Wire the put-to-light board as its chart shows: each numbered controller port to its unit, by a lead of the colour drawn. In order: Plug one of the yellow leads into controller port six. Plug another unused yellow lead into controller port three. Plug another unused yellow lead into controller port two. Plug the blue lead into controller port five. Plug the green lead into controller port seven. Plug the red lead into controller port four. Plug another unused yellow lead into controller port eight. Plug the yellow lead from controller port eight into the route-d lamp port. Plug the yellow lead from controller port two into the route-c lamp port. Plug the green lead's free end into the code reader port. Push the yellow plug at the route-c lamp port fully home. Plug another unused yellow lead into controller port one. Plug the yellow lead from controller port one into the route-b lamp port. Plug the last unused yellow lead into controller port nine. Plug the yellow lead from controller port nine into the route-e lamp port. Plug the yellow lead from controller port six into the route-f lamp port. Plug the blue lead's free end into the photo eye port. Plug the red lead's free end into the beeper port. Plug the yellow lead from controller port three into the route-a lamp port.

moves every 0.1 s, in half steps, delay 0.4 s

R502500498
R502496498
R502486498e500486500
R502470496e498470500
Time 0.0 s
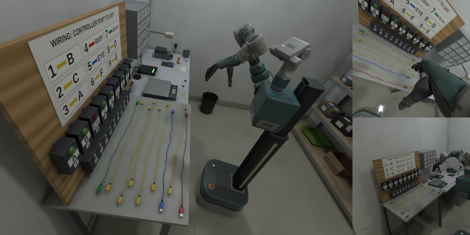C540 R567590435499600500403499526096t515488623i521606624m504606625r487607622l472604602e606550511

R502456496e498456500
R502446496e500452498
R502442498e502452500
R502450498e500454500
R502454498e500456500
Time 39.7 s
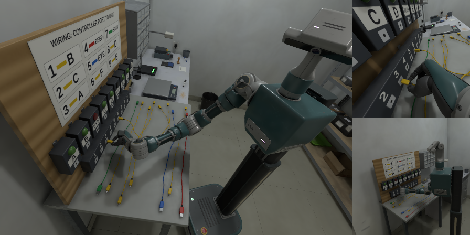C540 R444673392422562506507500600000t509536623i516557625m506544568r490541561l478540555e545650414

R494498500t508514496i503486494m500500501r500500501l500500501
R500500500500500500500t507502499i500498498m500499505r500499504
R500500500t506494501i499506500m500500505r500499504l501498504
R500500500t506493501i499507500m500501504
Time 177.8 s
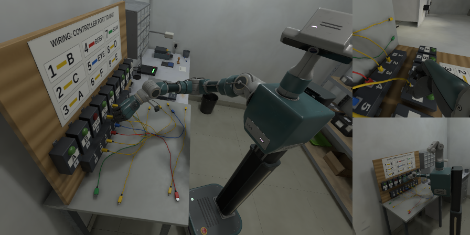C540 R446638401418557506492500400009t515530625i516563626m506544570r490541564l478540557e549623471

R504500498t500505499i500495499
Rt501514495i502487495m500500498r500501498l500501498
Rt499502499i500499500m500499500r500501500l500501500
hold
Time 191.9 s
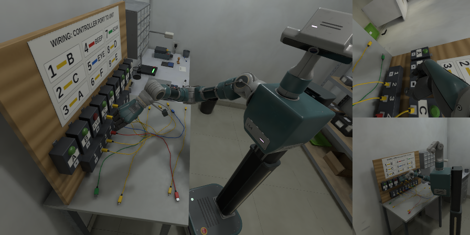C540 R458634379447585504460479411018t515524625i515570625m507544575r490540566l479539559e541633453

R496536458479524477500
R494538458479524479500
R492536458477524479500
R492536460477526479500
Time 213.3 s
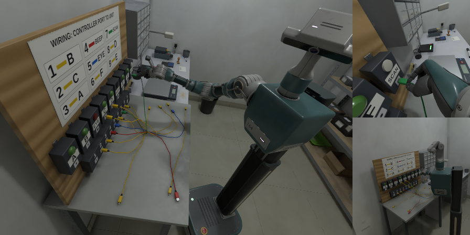C540 R455639511422562506508500600000t515537624i516555625m506544567r490541559l479540554e571631476

Ri500498500r500499502l501500502
Rt501501500
R490498495t501503499i501496498m500500501r500500502
R486498495t502511496i502488495r500500501
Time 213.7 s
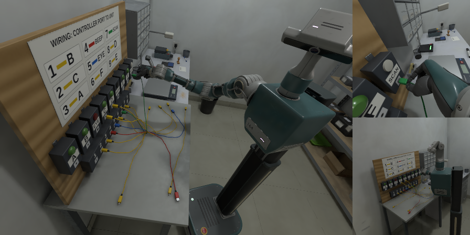C540 R455639511422562507509500600000t514537624i516556626m507544570r490541562l479540556e571631476

R484496493t503521491i504478490m500500498r500501498l500500498
R482496493t504527488i505473487m500500497r500500497
R480496493t504527488i506472486m500500497
R482496493t504527488m500500497r500500497l500500498
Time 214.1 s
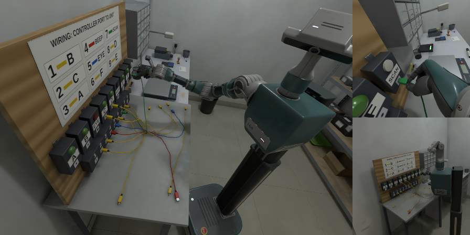C540 R455639511422562507509500600000t514537624i516555625m507544571r490541564l479540557e571631476

R485496491t504527487i506471485m500500497l500501498
Rm500500497r500500497l500501498
hold
Rm500500497r500501498l500501498
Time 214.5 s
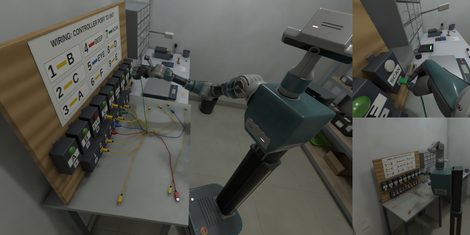C540 R454639511422562507509500600000t514539624i516555625m507544568r490541561l479540555e569631476

hold
R488496493
R494498496500498502500t503519492i504478490m500500501r500500501l501499501
R500500498500500500500t502504498i501494497m500499505r500498503l501498504
R502500498t501491501i499507500m500500509r500499505l500499504
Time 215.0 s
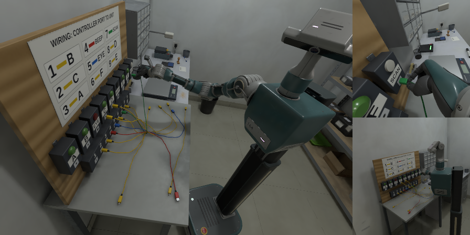C540 R454639511422562507509500600000t514540623i516555625m507544564r490542557l478541552e569631475

Rt501489501i499510500l500499503
Rt501488501i499510500r500500503
R500496498t500494500i499509500m499500502l500500502
R510484497t500499500i499506500m499500502r500500502l500500502
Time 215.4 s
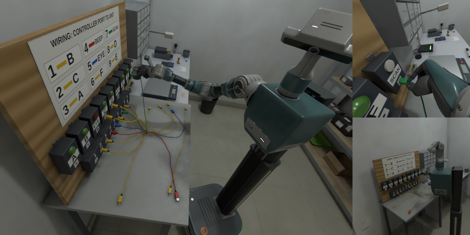C540 R454639511422562507510500600000t515538623i516557625m507543568r491540560l479540555e569631475

R526468495i500501500r500500502e517490513
R541454484i500498500m500500501l500500502
R548446469502502498500i500497500r500500502
R543456436504504496500l501500501
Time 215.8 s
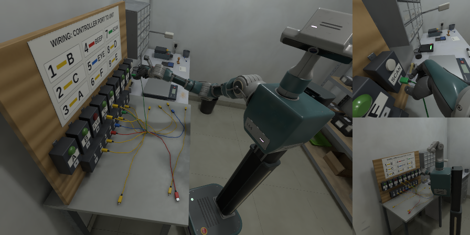C540 R454638510422562507509500600013t515528624i515567625m506544573r491540563l478540557e570631476

R533472406508504492500l501499501e498502498
R522486387509506489500e482498497
R518488383511508487500e464494494
R512490381511510487500e445496485
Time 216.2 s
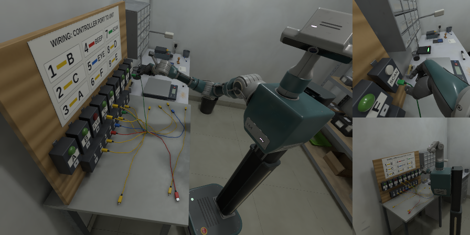C540 R463629505423563509511499599011t515529624i515566625m506544574r491540565l478540559e574631477

R506490384511510487500e433496476
R500490386511508489500e428500464
R498492390510506491500e430506456
R499494400506504494500
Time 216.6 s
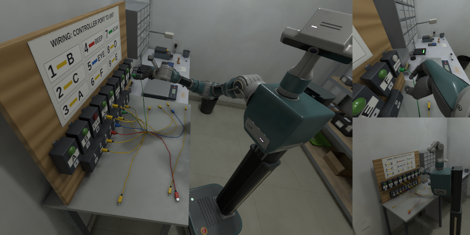C540 R466627482429568518515491598011t515529624i515565625m506544574r491540566l479539560e568630476

R498496416e454542428
R497496436e472554419
R499498452e484548429
R501496474e494526462
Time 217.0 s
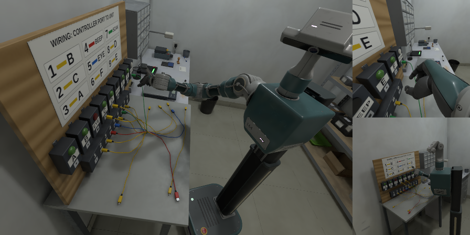C540 R466625460434571526519483597011t515529624i515565625m506544574r491540566l479539560e554631467

hold
hold
hold
hold
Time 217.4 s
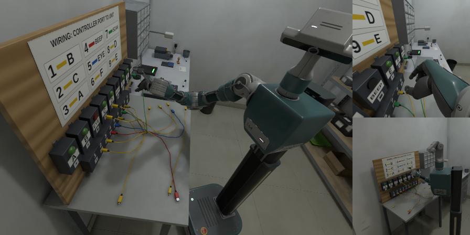C540 R466625450435571525519483597011t515529624i515565625m506544574r491540566l479539560e550640454

R500500492500498502500
R493504480496498504500e497512480
R484510461494498504500e490522456
R475512437492496506500e484528433
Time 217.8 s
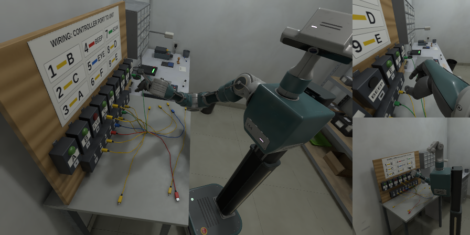C540 R465625450434571525519483597011t515529624i515565625m506544574r491540566l479539560e549640453

R467514416491494511500e481530413
R465508400489492513500e481530399
R466502388489492513500e480524389
R470494383491490513500e482516389
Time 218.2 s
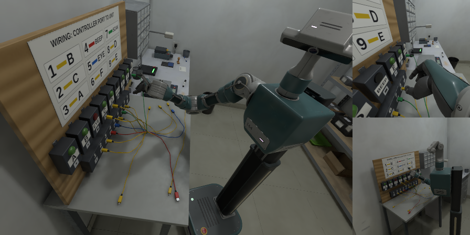C540 R463626445433570523518486597011t515529624i515565625m506544574r491540566l479539560e548642449

R476486389493490512500e487508399
R483482407495492510500e491502414
R490484432494494508500e495498438
R496490460e498498466
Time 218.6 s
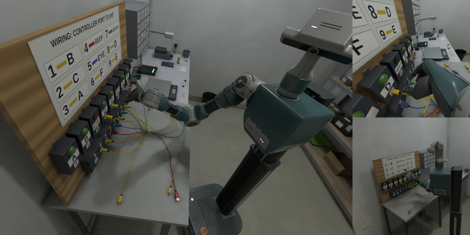C540 R454627420425565512513496599011t515529624i515565625m506544574r491540566l479539560e544649423

Re497500488
hold
hold
hold
